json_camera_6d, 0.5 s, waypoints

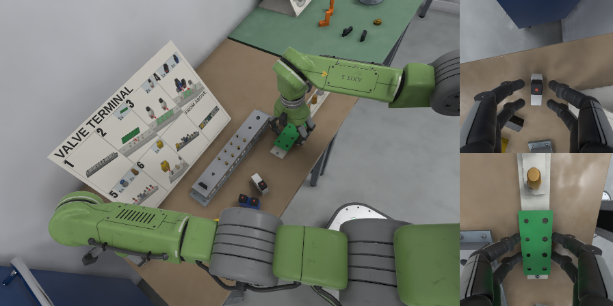R 184 -63 783, 18 47 86, 78 47 -42, 47, tips 18 -32 146, 18 32 146, -18 31 146, -18 -31 146. L -221 234 679, 19 47 86, -63 -61 47, 37, tips 18 27 146, 18 -27 146, -18 -27 146, -18 26 146. Base. Camera 699, -18 -47 -86
{"right": {"position": [0.184, -0.063, 0.783], "rotation": [0.600, -0.747, 0.287, 0.780, 0.466, -0.417], "gripper": 0.047, "thumb": [0.018, -0.032, 0.146], "index": [0.018, 0.032, 0.146], "middle": [-0.018, 0.031, 0.146], "ring": [-0.018, -0.031, 0.146]}, "left": {"position": [-0.221, 0.234, 0.679], "rotation": [-0.750, 0.636, -0.183, -0.634, -0.611, 0.474], "gripper": 0.037, "thumb": [0.018, 0.027, 0.146], "index": [0.018, -0.027, 0.146], "middle": [-0.018, -0.027, 0.146], "ring": [-0.018, 0.026, 0.146]}, "base": [0.000, 0.000, 0.000]}

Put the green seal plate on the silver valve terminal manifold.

{"right": {"position": [0.184, -0.063, 0.783], "rotation": [0.610, -0.741, 0.281, 0.772, 0.475, -0.423], "gripper": 0.030, "thumb": [0.018, -0.019, 0.143], "index": [0.018, 0.015, 0.142], "middle": [-0.018, 0.014, 0.142], "ring": [-0.018, -0.014, 0.142]}, "left": {"position": [-0.218, 0.243, 0.695], "rotation": [-0.751, 0.633, -0.187, -0.635, -0.614, 0.469], "gripper": 0.038, "thumb": [0.018, 0.027, 0.146], "index": [0.018, -0.027, 0.147], "middle": [-0.018, -0.027, 0.147], "ring": [-0.018, 0.027, 0.147]}, "base": [0.000, 0.000, 0.001]}
